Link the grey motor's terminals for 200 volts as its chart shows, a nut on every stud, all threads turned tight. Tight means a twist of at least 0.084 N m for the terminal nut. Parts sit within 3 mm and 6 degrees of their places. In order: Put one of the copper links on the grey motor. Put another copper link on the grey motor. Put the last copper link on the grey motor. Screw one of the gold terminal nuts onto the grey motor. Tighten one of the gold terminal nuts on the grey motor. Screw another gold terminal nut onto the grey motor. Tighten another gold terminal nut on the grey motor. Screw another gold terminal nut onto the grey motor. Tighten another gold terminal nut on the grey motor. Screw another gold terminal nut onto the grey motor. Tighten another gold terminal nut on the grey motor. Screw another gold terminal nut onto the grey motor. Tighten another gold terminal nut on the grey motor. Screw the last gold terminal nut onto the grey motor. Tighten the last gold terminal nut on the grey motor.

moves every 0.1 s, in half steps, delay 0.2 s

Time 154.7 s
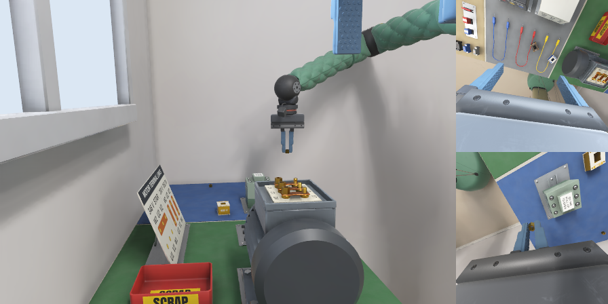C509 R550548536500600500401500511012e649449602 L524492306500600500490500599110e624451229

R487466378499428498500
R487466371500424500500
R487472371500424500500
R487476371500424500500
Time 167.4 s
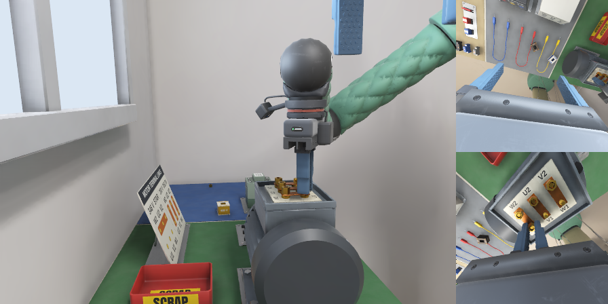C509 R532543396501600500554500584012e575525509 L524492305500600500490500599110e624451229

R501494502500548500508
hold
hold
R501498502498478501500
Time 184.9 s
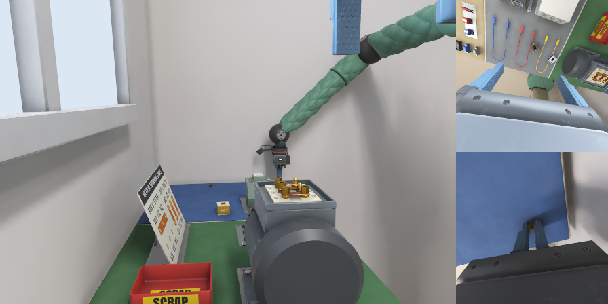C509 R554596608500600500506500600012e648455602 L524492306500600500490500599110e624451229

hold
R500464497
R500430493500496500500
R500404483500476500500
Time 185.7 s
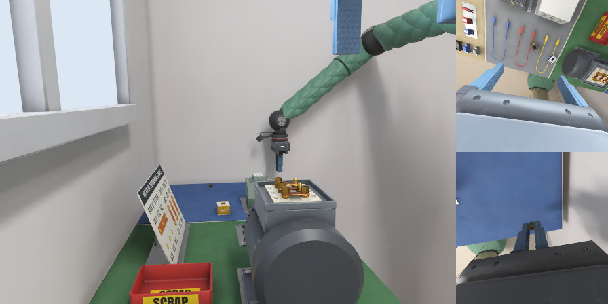C509 R554578604500600500488500599012e655445603 L524492306500600500490500599110e624451229

R492432429499444498500
R492440422500444500500
R495446419500446500500
R496450414500446500500
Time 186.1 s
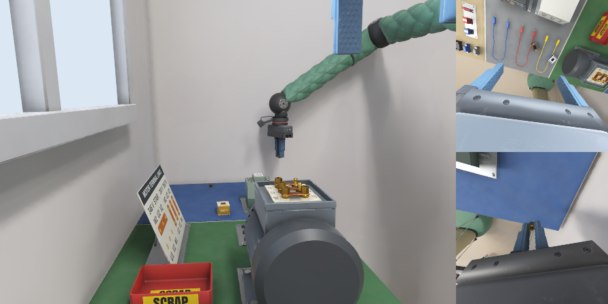C509 R552562591500600500447500585012e659440604 L524492306500600500490500599110e624451229

R494454410500444500500
R493460409500446500500
R491462407500444500500
R491464400499440498500
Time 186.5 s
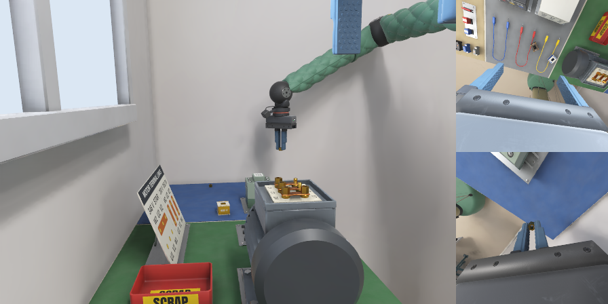C509 R550552573500600500418500557012e659439604 L524492306500600500490500599110e624451229

R489464391499436498500
R488466379500430500500
R489468374498426501500
R489470374498428501500
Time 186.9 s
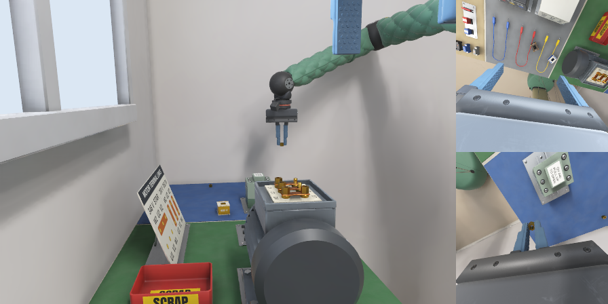C509 R548544551500600500401500515012e654443603 L524492306500600500490500599110e624451229

R490472371500426500500
R489476369500424500500e411562471
R489478369500426500500e404558464
R488480372500428500500
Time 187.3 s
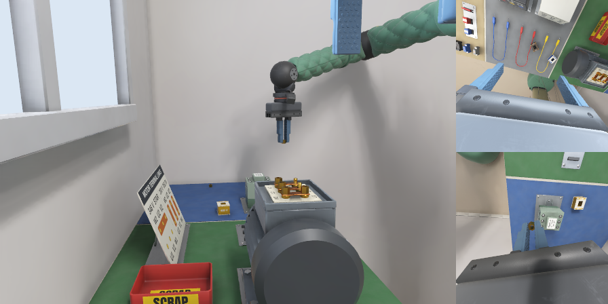C509 R545538524500600500408500461012e642454600 L524492306500600500490500599110e624451229

R490484371500426500500
R489484369500426500500
R490486371500428500500
R489488367498426501500
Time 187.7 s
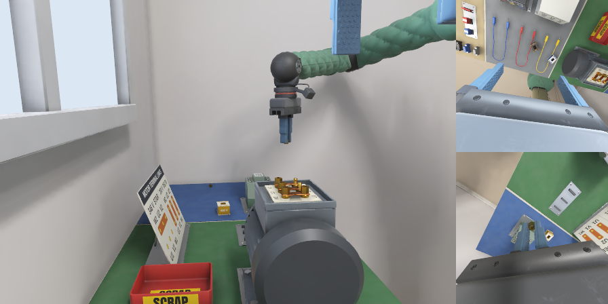C509 R542535496500600500444500417012e623465592 L524492306500600500490500599110e624451229

R490490368498424501500
R490492371500426500500e393542412
R488492372500428500500e394532407
R488492372498430501500
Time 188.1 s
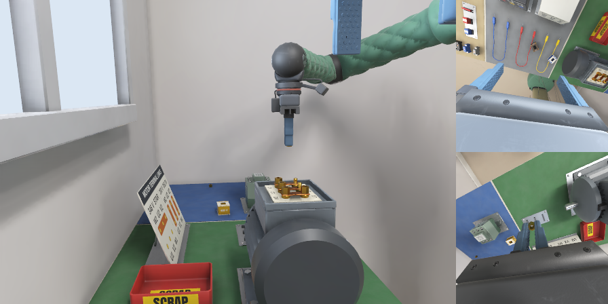C509 R539533468500600500496500400012e602477578 L524492306500600500490500599110e624451229

R490494371498430501500
R490496371500438500500
R488498375500448500500
R490506385500460500500
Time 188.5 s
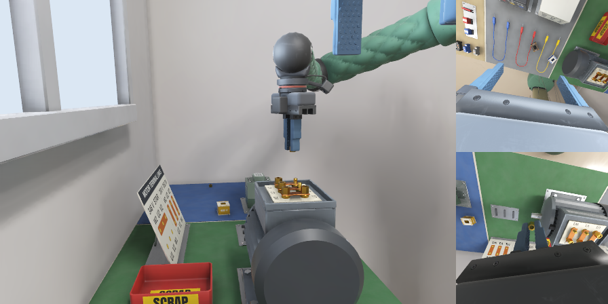C509 R536532440500600500547500412012e581483558 L524492306500600500490500599110e624451229

R492512394498470501500
R494516418498484501500
R495516436498492501500
R498514460
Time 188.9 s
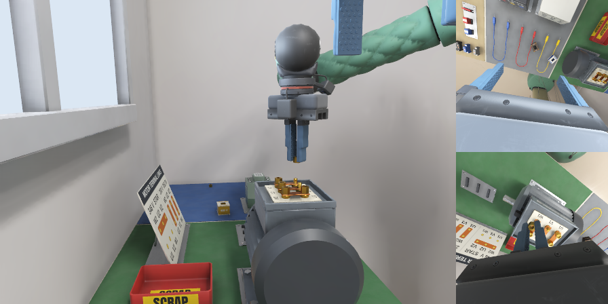C509 R533533415500600501573500431012e566487536 L524492305500600500490500599110e624451229

R501516474
R500510490
hold
R501496502
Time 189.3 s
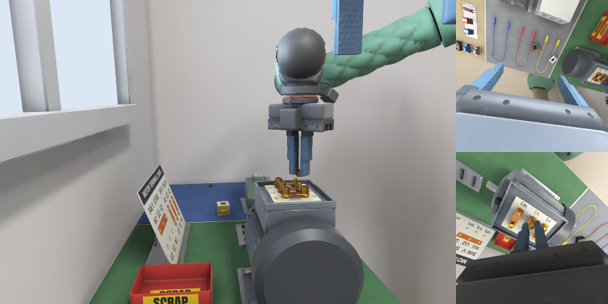C509 R532537404500600500575500434012e561490527 L524492305500600500490500599110e624451229

hold
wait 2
R504498505
R503498508
hold
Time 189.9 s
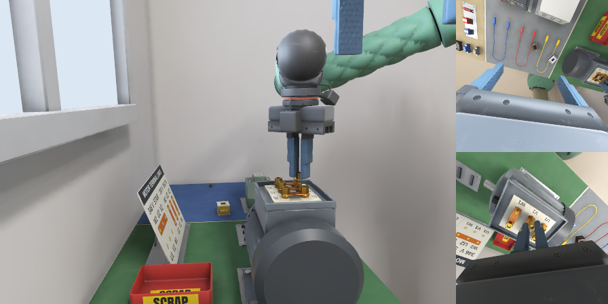C509 R531538403500600500575500434012e561490526 L524492305500600500490500599110e624451229

R502498503
hold
hold
R501502502
R501506502
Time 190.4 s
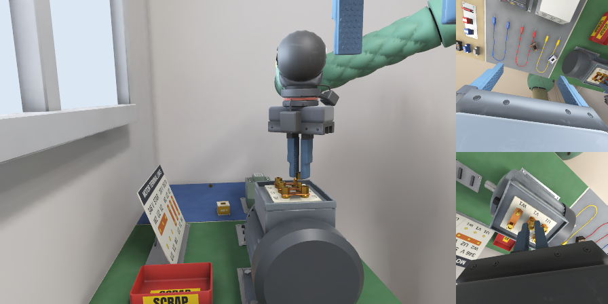C509 R532538404500600500575500434012e562490527 L524492305500600500490500599110e624451229

R502510503
R502510503
R502506503
hold
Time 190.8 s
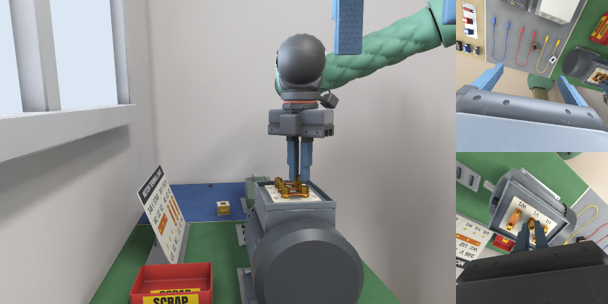C509 R531540404500600500575500434012e562491527 L524492305500600500490500599110e624451229

hold
R503502500
R501506502500506500500
R502502503500546500500
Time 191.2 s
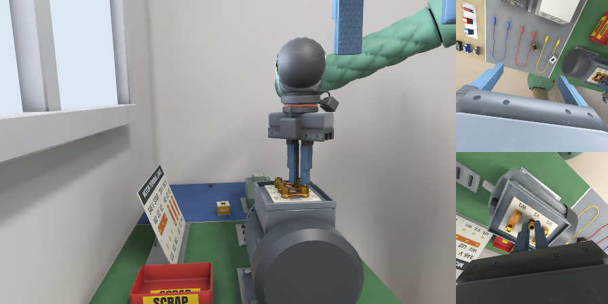C509 R532541404500600500575500434012e562491527 L524492305500600500490500599110e624451229

R502502503500588500500
R502502503500606500500
R502502503500612500500
R502502503498616501500
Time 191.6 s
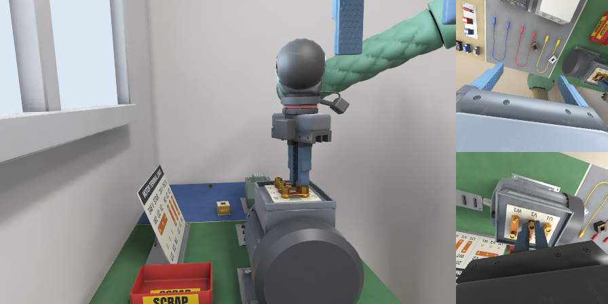C509 R531541404500600500541500409012e563495526 L524492305500600500490500599110e624451229

R502502503498614501500
R504502502500618500500
R504502502500620500500
R503502500497618500500
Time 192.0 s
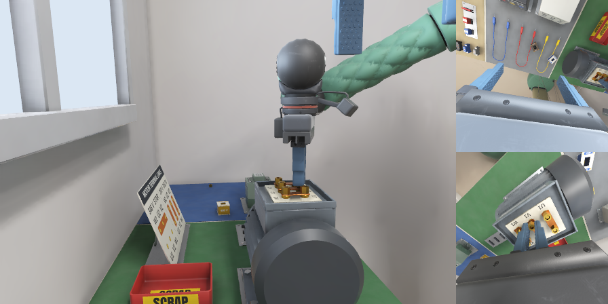C509 R531541404500600500458500409012e567503525 L524492305500600500490500599110e624451229

R503500500497618500500
R503500500500618500500
R503500500500620500500
R503500500498616501500
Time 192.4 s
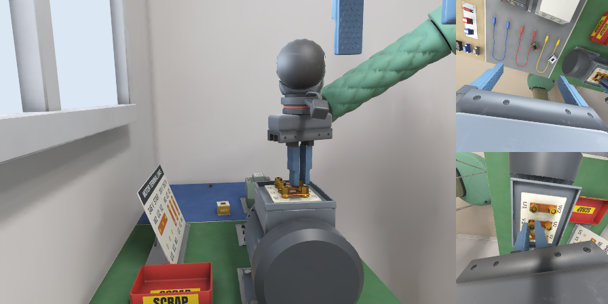C509 R532541405500600500403500474012e572513521 L524492305500600500490500599110e624451229

R503500500498616501500
R503500500498618501500
R502500499498620501500
R502500499498614501500e528546460
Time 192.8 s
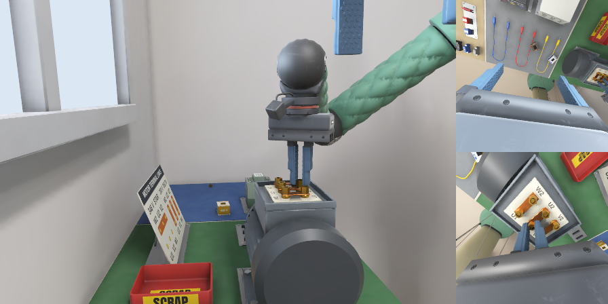C509 R532542405500600501418499557012e578525515 L524492305500600500490500599110e624451229

R502500499498614501500e515524477
R500500500498614501500e502508489
R500500500498614501500e498502494
R500500500498612501500e496500495
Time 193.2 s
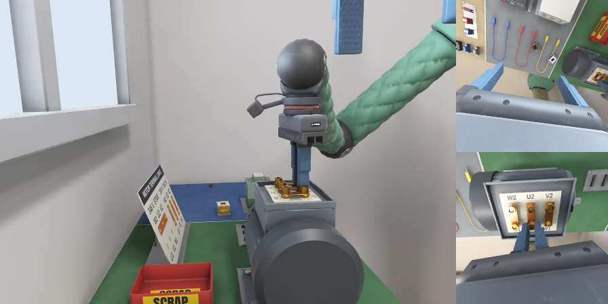C509 R532542404500600501489499599012e584534509 L524492305500600500490500599110e624451229

R500500500498614501500e496498495
R501500502498612501500e496500495
R501500502500612503500e496500495
R501500502500592503510e496498495
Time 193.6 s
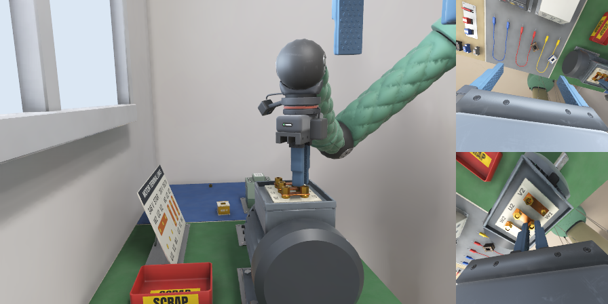C509 R532542404501600500566499575012e584534509 L524492305500600500490500599110e624451229

R501500502500548500508
hold
hold
R502496503498478501500
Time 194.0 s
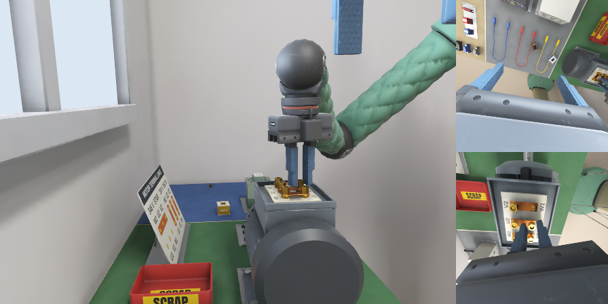C509 R532542404501600500595499532022e584535508 L524492305500600500490500599110e624451229

R502496503498432501500
R502496503500398500500e460442534
R502498503500386500500
R501498504500382500500
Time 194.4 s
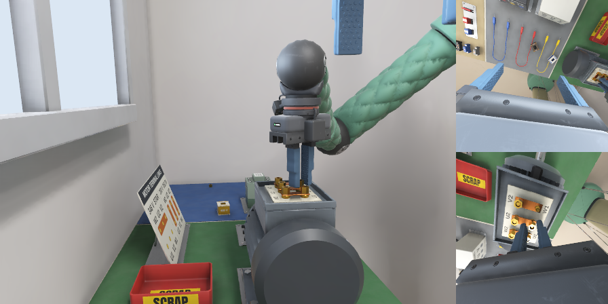C509 R532542404500600500580500561020e582532511 L524492305500600500490500599110e624451229

R502498503500384500500
R502496503500384500500
R501496502499382498500
R502496503499384498500
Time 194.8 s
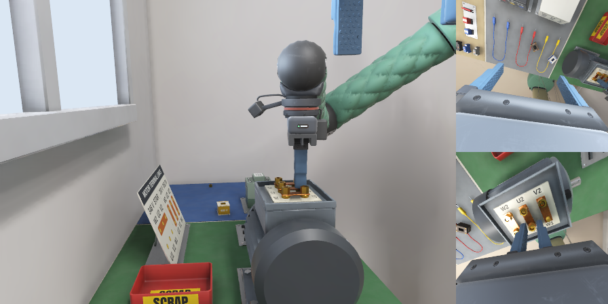C509 R532542404500600501504499600020e575519518 L524492305500600500490500599110e624451229

R502498503500384500500e471448511
R502498503500384500500
R500496503500384500500
R501496502500386500500
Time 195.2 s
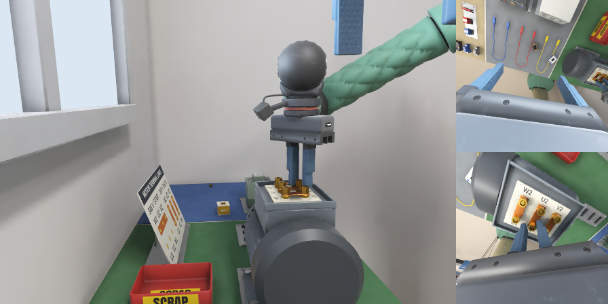C509 R532542404500600500426499567020e569508523 L524492305500600500490500599110e624451229

R501496502500386500500
R504498502499388498500
R501498502500388500500
R501496502500390500500
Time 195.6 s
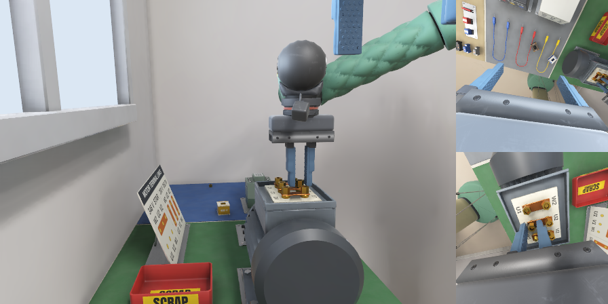C509 R532542404500600500401500488020e565498526 L524492305500600500490500599110e624451229

R503496500500388500500e480460497
R502498503500390500500
R501496502500388500500
R502498503500390500500
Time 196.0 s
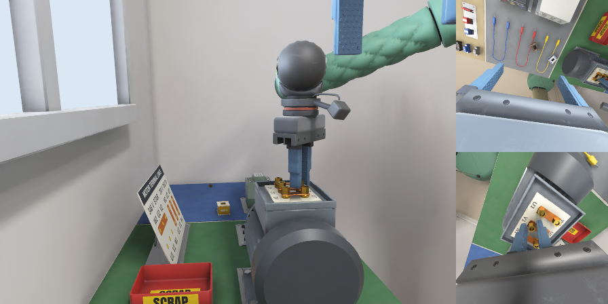C509 R532542404500600500441500419020e562490527 L524492305500600500490500599110e624451229

R503496500500390500500
R504498502500386500500
R501498502500386500500
R501498504500394500480
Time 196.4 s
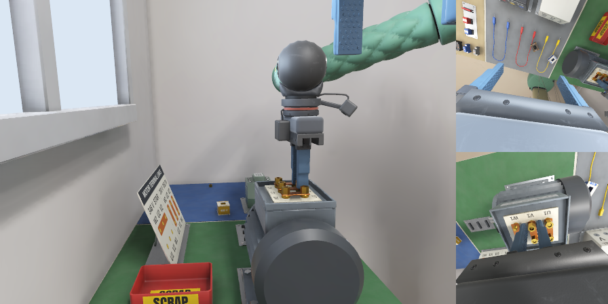C509 R532542404500600500521501402020e559483527 L524492305500600500490500599110e624451229

R502496503499428498500
R502496503499470498500
hold
hold
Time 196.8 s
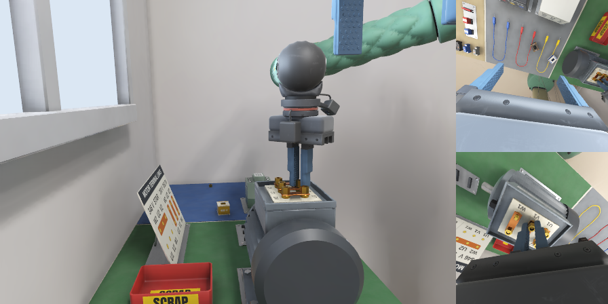C509 R532542404500600500575500434012e558478528 L524492305500600500490500599110e624451229

hold
R501496502500546500500e498508491
R501496502500592500500
R503496500500612500500
R503496500500612500500
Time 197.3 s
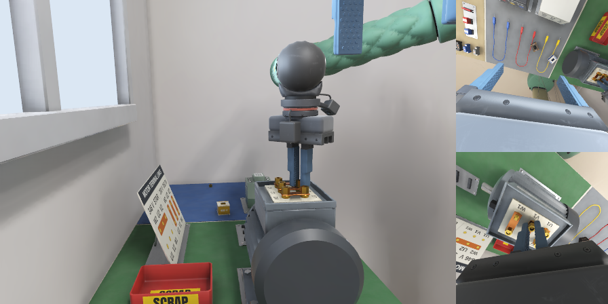C509 R532542404500600500566500425012e558478528 L524492305500600500490500599110e624451229

R503496500498612501500
R503496500500612500500
R503496500500610500500
R503496500500610500500
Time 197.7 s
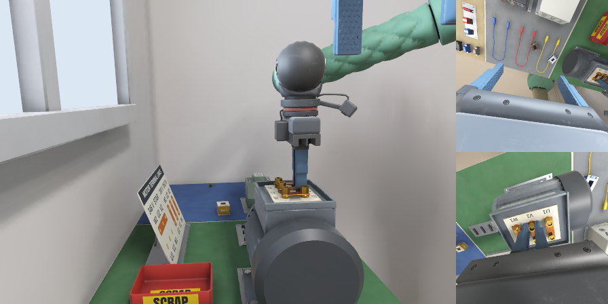C509 R532542404500600500489500401012e560485528 L524492305500600500490500599110e624451229

R503496500500612500500e508532487
R503496500500612500500
R503496500500610500500
R503496500500612500500
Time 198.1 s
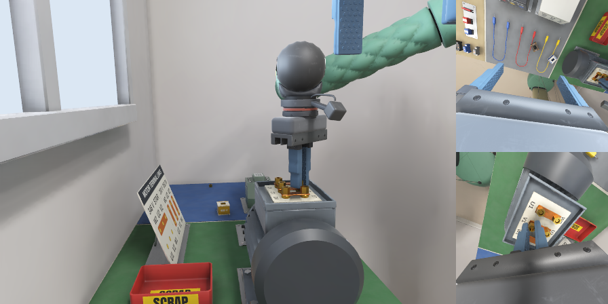C509 R532543404500600500419500441012e563492527 L524492305500600500490500599110e624451229

R503494500500614500500
R503494500498614501500
R503494500498618501500
R503494500500618500500e515542479
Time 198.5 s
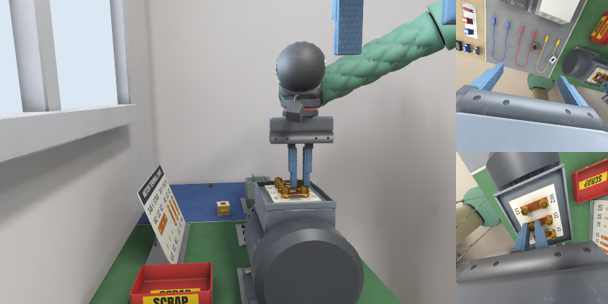C509 R532543404500600500402500519012e566501525 L524492305500600500490500599110e624451229

R503494500500618500500
R501494502500616500500
R501494502498614501500
R501494502498618501500
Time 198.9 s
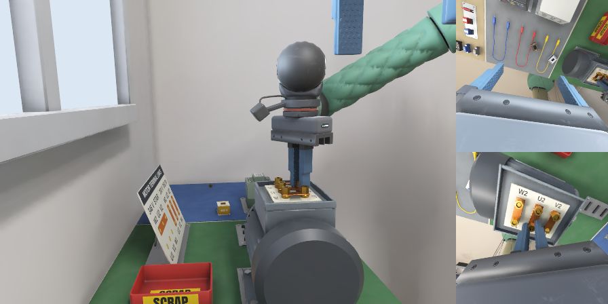C509 R532543404500600500453500588012e570510522 L524492305500600500490500599110e624451229

R501494502498616501500
R501494502500618500500e523552463
R501494502500618500500
R501494502498616501500
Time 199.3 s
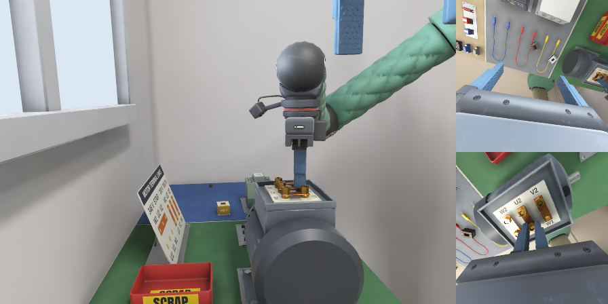C509 R532543404500600500536500593012e576522517 L524492305500600500490500599110e624451229

R501494502498594501510
R501494502500548500508
hold
hold
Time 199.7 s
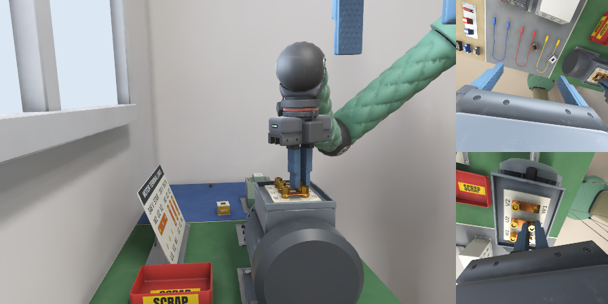C509 R532543404500600500593500537012e584534510 L524492305500600500490500599110e624451229

R503498500498478501500
R503498500498432501500e471460521
R502498503500396500500
R502498503500384500500
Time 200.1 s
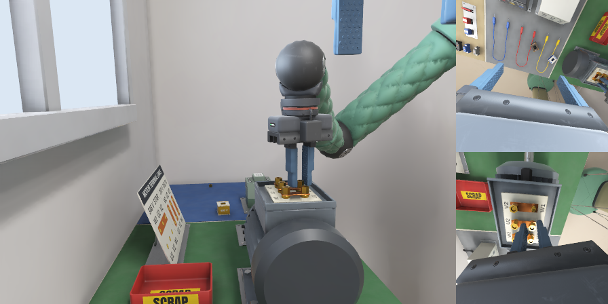C509 R532542404500600500593500537020e583534510 L524492306500600500490500599110e624451229

R502498503500382500500
R501496502500384500500
R501496502500382500500e464442519
R504496502499386498500
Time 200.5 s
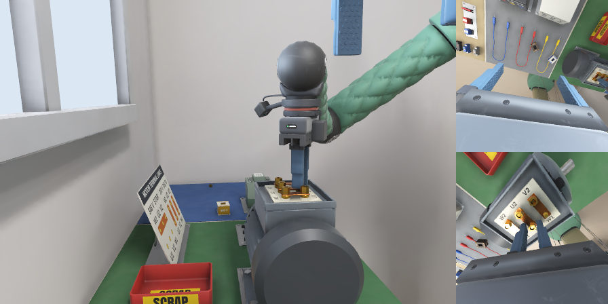C509 R532542404500600500537500593020e576522517 L524492305500600500490500599110e624451229

R502496503500386500500
R501496502500382500500
R502496503500384500500
R502496503500384500500
